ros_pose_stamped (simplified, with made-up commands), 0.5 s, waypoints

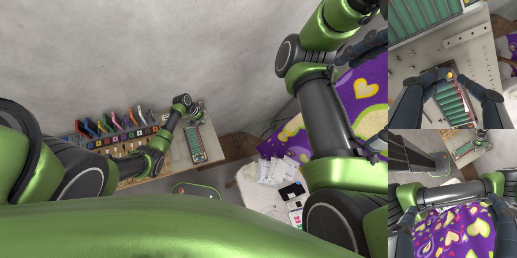R 270 -206 1622, 0 0 -100, 100 0 0, 126, tips 0 -75 146, 12 74 147, -12 74 147. L 524 70 912, -1 -1 -100, -2 -100 1, 15, tips 0 17 145, 12 -15 146, -12 -16 147. Base. Head 10 66. Camera 93 10 1814, 40 7 -91, 17 -99 0
right_pose: {position: {x: 0.2704, y: -0.2062, z: 1.6223}, orientation: {x: -0.707, y: -0.707, z: 0.000, w: 0.001}}
right_gripper: {position: 0.1261}
right_thumb: {thumb_x: 0.0000, thumb_y: -0.0748, thumb_z: 0.1456}
right_index: {index_x: 0.0115, index_y: 0.0736, index_z: 0.1467}
right_middle: {middle_x: -0.0115, middle_y: 0.0736, middle_z: 0.1467}
left_pose: {position: {x: 0.5240, y: 0.0702, z: 0.9125}, orientation: {x: 1.000, y: -0.011, z: -0.005, w: 0.007}}
left_gripper: {position: 0.0154}
left_thumb: {thumb_x: 0.0000, thumb_y: 0.0169, thumb_z: 0.1454}
left_index: {index_x: 0.0115, index_y: -0.0155, index_z: 0.1464}
left_middle: {middle_x: -0.0115, middle_y: -0.0158, middle_z: 0.1466}
base: {forward: 0.0000, left: 0.0000, turn_left: 0.000}
head: {pan: 0.170, tilt: 1.149}

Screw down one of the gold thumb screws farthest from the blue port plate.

right_pose: {position: {x: 0.2717, y: -0.2073, z: 1.6219}, orientation: {x: -0.707, y: -0.707, z: 0.001, w: 0.001}}
left_pose: {position: {x: 0.5275, y: 0.0725, z: 0.9062}, orientation: {x: 0.868, y: 0.496, z: 0.003, w: 0.005}}
left_gripper: {position: 0.0157}
left_thumb: {thumb_x: 0.0000, thumb_y: 0.0175, thumb_z: 0.1454}
left_index: {index_x: 0.0115, index_y: -0.0151, index_z: 0.1464}
left_middle: {middle_x: -0.0115, middle_y: -0.0152, middle_z: 0.1467}
base: {forward: 0.0004, left: -0.0002, turn_left: 0.000}
head: {pan: 0.168, tilt: 1.147}
